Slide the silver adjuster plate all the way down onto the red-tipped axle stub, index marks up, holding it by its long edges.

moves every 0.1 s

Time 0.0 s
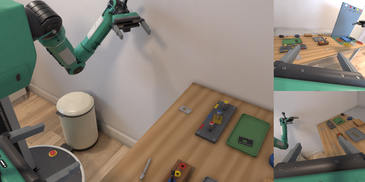C537 R462602341561527574571523433110e356645305 L500611494539518410409497460110e418672540

R499499500 L499499500
L503501497501499501500
L509505493503498502500
L518511488505496503500
L527517482508494505500
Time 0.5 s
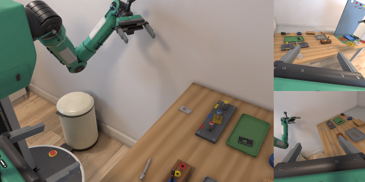C537 R462602341561527574571523433110e356645305 L507615489542525413410496456110e420671542

L533522478509493506500
L534525478510492506493
L534528478510492506500
L533530478510493506481
L531532479509493506500
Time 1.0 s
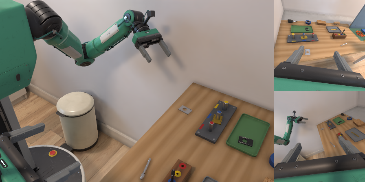C537 R462602341561527574571523433110e356645305 L526631477549546425418495443087e431665547

L530533481509492506482
L529535481509492505500
L528536481509493505491
L526538483509494505500
L525539484508494505500
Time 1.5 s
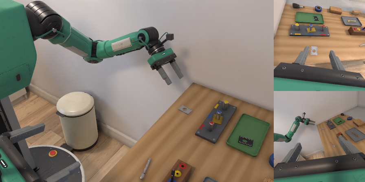C537 R462602341561527574571523433110e356645305 L542652466551562441426497433061e444660547

L522538485507494505500
L518536488507494505500
L513531491506495504500
L509525493504496502500
L505518495503498501500e505506490
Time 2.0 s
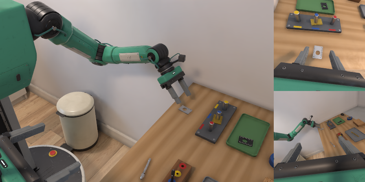C537 R462602341561527574571523433110e356645305 L550669461551571452432499426061e452661542

L503513497503499501500
L501508499502499501500
hold
hold
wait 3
L498497500
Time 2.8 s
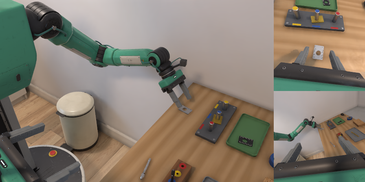C537 R462602341561527574571523433110e356645305 L551673460551573455433500426061e453662540

hold
hold
L500500499
L502505498
L503510496
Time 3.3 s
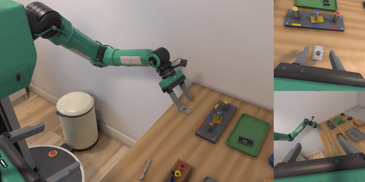C537 R462602341561527574571523433110e356645305 L552674460551573455433500426061e454662540

L503512496
L502513498
L501510499
L500506500500499500485
L499503500
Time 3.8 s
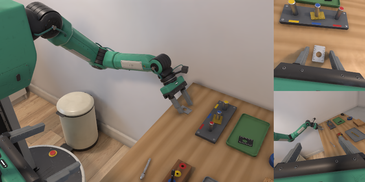C537 R462602341561527574571523433110e356645305 L553680459551573455433500426059e453664538

hold
L499500500
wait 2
L499500500500501500460
L499500500500501500460
L499500500500500500460
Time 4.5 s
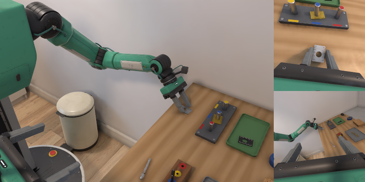C537 R462602341561527574571523433110e356645305 L553680459551573454433500426034e453664538

L499500500500500500490
L499496500500500500490
L499489499500500500490
L502479495
L505471490
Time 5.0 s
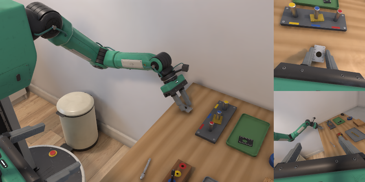C537 R462602341561527574571523433110e356645305 L554676458551573454433500426034e455663538

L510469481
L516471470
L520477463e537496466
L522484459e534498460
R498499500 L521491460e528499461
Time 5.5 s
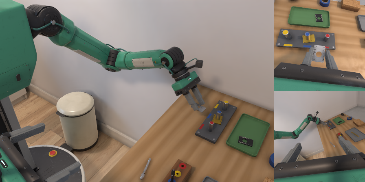C537 R462602341561527574571523433110e356645305 L563663441550574455433500425034e472659524

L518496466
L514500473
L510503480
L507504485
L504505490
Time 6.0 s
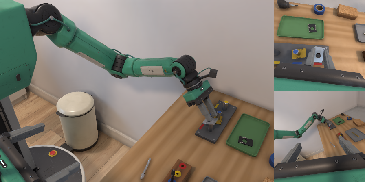C537 R462602341561527574571523433110e355645305 L571664427551573454433500425024e480659511

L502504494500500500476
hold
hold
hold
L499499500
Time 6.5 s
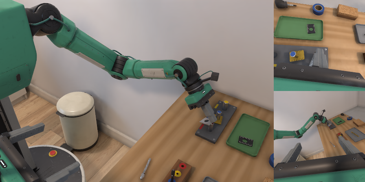C537 R461602341561527574571523433110e355645305 L572665425551573455433500426000e481659509

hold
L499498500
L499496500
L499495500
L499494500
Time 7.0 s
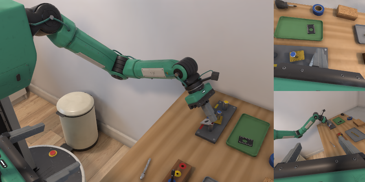C537 R462602341561527574571523433110e355645305 L572665425551573454433500425000e481659509

L499493501
L499493501500500500540
L498492501500500500540
L497492502500500500540
L497494502500500500540
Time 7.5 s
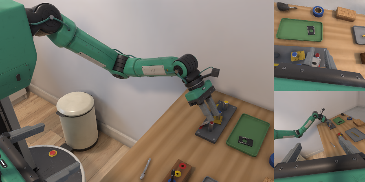C537 R462602341561527574571523433110e355645305 L572661426550573455433500425039e482658510

L498498501500500500521
hold
hold
hold
hold
L497499503498501498500
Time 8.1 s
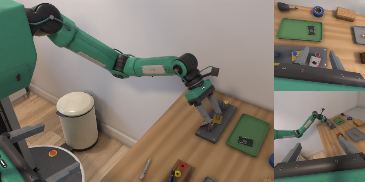C537 R462602341561527574571523433110e355645305 L571661426550573455433499425060e482658510

L495500505496502495500
L493503508493502492500
L491506510490503491500
L491510511489504490500
L493511510489504488500
